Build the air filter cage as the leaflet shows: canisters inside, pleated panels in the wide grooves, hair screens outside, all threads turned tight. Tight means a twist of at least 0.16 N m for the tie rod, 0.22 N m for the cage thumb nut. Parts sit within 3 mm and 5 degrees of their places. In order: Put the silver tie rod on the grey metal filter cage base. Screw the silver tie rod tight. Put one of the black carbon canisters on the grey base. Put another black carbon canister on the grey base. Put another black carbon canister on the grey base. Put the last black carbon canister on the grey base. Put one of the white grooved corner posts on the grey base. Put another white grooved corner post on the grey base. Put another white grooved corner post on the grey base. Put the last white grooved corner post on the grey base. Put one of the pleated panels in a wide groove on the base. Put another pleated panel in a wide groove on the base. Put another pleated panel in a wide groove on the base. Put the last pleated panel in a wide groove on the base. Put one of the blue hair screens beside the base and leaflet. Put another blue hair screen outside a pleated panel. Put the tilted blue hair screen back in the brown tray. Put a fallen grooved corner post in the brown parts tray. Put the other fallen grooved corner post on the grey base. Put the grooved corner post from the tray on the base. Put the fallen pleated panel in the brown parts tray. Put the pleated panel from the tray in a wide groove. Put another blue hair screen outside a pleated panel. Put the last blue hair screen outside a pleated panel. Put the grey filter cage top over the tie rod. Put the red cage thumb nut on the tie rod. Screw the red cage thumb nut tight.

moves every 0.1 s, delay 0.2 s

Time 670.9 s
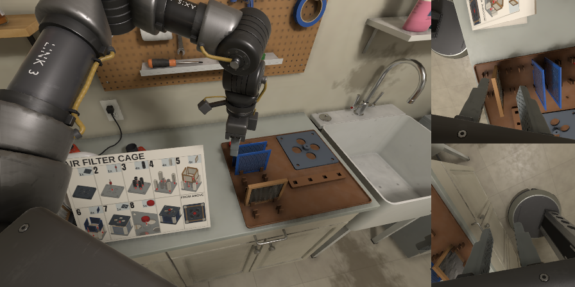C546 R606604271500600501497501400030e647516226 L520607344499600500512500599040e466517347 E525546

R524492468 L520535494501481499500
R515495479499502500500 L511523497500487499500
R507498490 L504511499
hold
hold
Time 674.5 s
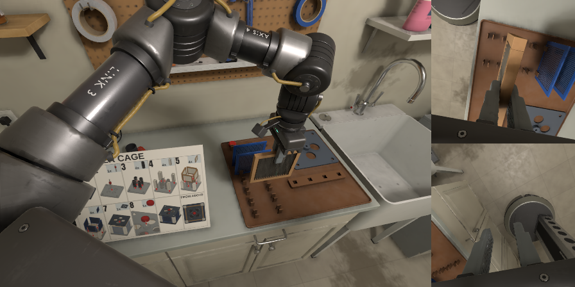C546 R619600255500600500491500400030e651520204 L544606343500600501485499599011e485518339 E525546

L482447516500530500500e481457484
L473456525500533500500
L466464533500533501500
L461476538500533501500
L459485540500534500500
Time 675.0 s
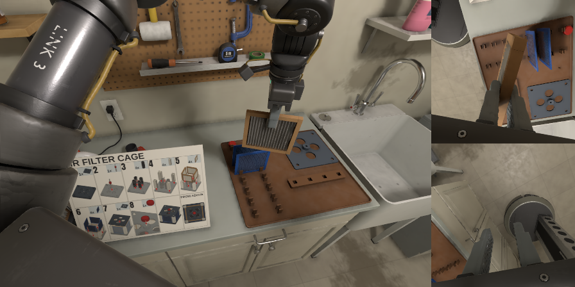C546 R619600255500600500491500400030e651520204 L534581353501600501534499594011e474498333 E525546

L459493539500534500500
L463497536500532500500e479500507
L471500527500526500500e485505508
L481500518500519501500e490506507
L490500509501510501500
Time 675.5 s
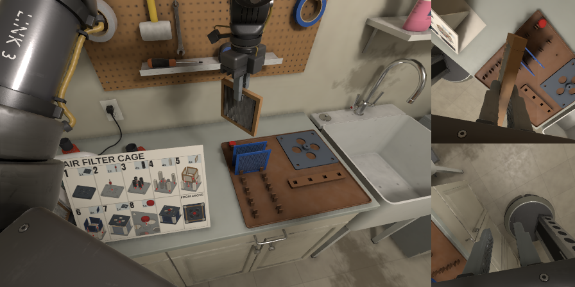C546 R620600255500600500491500400030e651520204 L515577371501600499578500562011e462496335 E525546

hold
L500500499500501500500
hold
L500500500500500500500
B500500502
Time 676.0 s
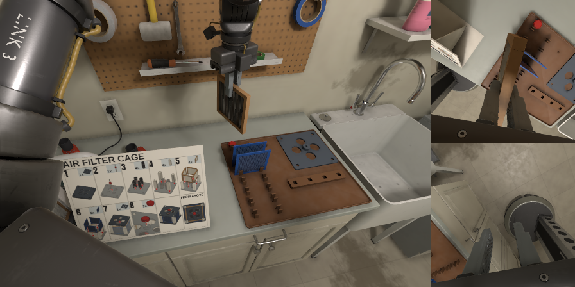C546 R619600255500600500491500400030e651520204 L512577374500600500584500554011e461497336 E525546

B500500507
B500500516
B500500525
L498500500 B500500533
R498499502 L497500501 B500500540
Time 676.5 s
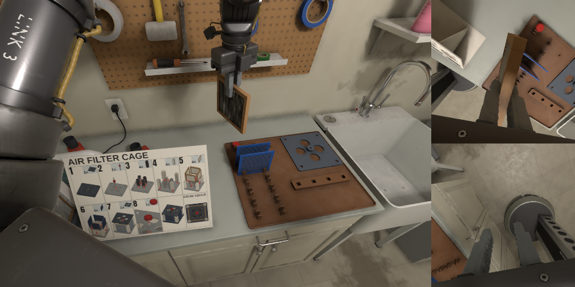C546 R619600255500600500491500400030e651520204 L512577374500600500584500554011e460497337 E525546

B500500547
B500500554
B500500561
B500500565
B500500570
